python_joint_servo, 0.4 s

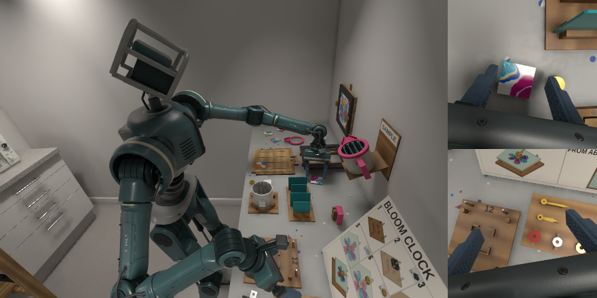R joints -2 45 14 123 -122 85 -8, 432 -342 162, 53 24 -82, 42 -91 0, 110. L joints 70 20 -80 35 -83 76 -93, 601 191 41, -7 -33 -94, -97 23 0, 64. Torso joints 487. Base. Camera 429 -665 751, -23 82 -52, 97 17 -16
right.servo_j([-0.038, 0.777, 0.240, 2.142, -2.135, 1.477, -0.135])
right.gripper.move(0.110)
left.servo_j([1.219, 0.349, -1.393, 0.611, -1.450, 1.333, -1.627])
left.gripper.move(0.064)
torso.move(0.487)
base.move(0.000, 0.000, 0.000)

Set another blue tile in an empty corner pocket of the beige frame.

left.servo_j([1.204, 0.257, -1.385, 0.426, -1.442, 1.322, -1.731])
left.gripper.move(0.057)
